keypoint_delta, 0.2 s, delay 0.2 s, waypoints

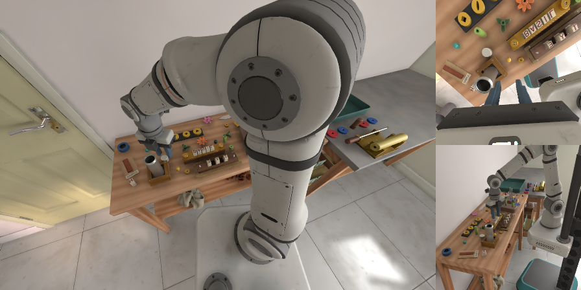R -204 468 323, 0 100 0, 98 0 -20, 32. Base. Camera 647, 0 79 61, 100 0 0

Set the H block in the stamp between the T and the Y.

R411493478505501514494501484
